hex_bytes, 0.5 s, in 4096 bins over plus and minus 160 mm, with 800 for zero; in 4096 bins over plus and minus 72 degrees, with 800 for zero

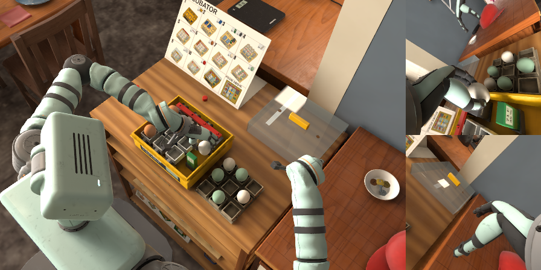R 301 955 475, 0 100 0, 68 0 74, 81, tips 12 -9 103, 18 87 105, 3 88 105. L 7 1018 615, 16 99 1, -99 16 -3, 35, tips 13 -15 104, 18 -62 105, 3 -62 105. Base. Camera 1999, 0 84 55, 100 0 0

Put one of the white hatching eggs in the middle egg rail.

8097FF7FD8008008000008008008008008008008008008002EAA517B98048017F4BF1800800800800800800800800800800800800
